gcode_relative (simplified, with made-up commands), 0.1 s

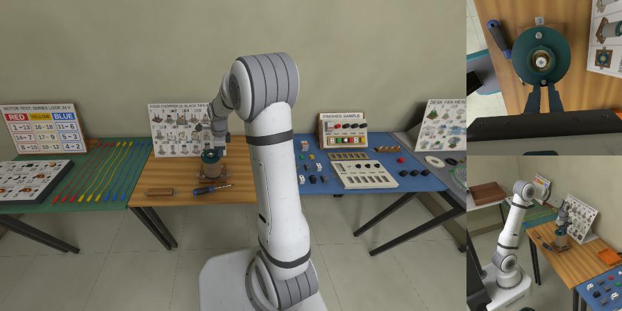R 568 70 157, 0 0 -100, 98 -18 0, 13. Base. Camera 2 132 710, 69 -15 -71, -21 -98 0

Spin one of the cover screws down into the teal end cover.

G91 G1 X1.8 Y7.2 Z0.4
